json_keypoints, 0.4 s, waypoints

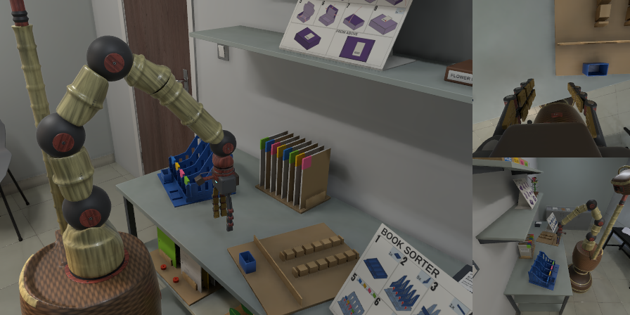R 449 3 120, 0 1 -100, -6 -100 -1, 76. Base. Camera -27 -1064 917, 40 81 -44, 90 -44 -1
{"arm": {"points": [449.0, 1.2, 240.3, 452.0, 50.7, 120.9, 446.1, -45.1, 119.6]}, "base": [0.0, 0.0, 0.000]}

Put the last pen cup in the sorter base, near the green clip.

{"arm": {"points": [461.5, -130.0, 208.4, 465.1, -82.8, 88.1, 459.2, -178.6, 88.6]}, "base": [0.0, -0.2, 0.000]}
